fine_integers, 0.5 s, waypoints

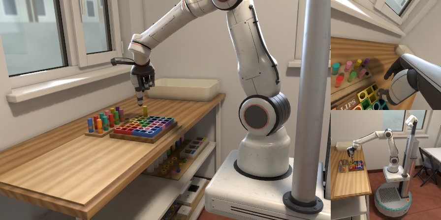R 641 -230 125, 3 -8 -100, 57 -82 8, 20, tips 21 37 176, 22 96 178, 9 62 102, -14 57 90, -31 56 82. Base. Camera -63 840 426, 46 -85 -27, -89 -46 -5
64070,-22953,12475,29184,9200,139,2027,2131,3729,17641,2158,9581,17756,922,6192,10176,-1406,5702,9049,-3085,5606,8158,0,0,0

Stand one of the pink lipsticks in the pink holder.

72074,-20100,12113,28311,12181,399,2496,2064,3393,17636,2119,9761,17740,922,6200,10579,-1407,5708,9387,-2986,5496,8424,-5,6,-1
